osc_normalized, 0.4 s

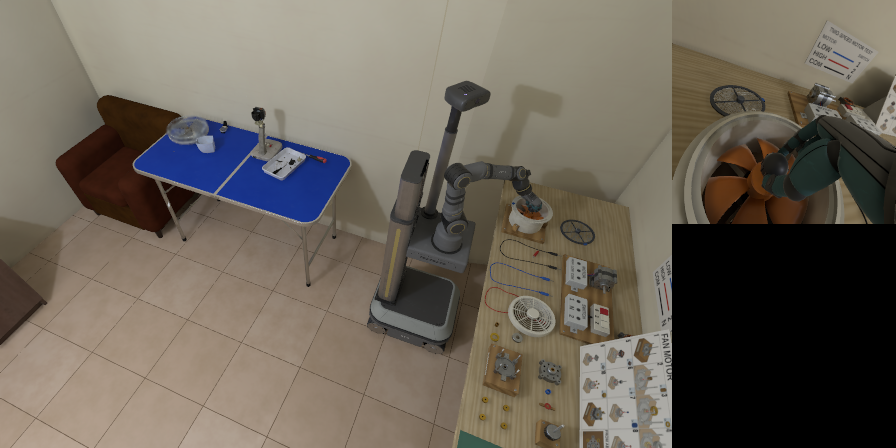R 380 192 114, 17 28 -94, 85 -53 0, 15, tips 13 20 104, 13 59 105, 5 38 53. Base. Camera -9 -1300 1421, -24 61 -75, 93 37 0

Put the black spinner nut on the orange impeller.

[0.005, 0.001, -0.048, 0.000, 0.000, 0.000, 0.99, 0.000, 0.000, 0.000, 0.000, 0.000, 0.000, 0.000, 0.000, 0.000, 0.000, 0.000, 0.000]
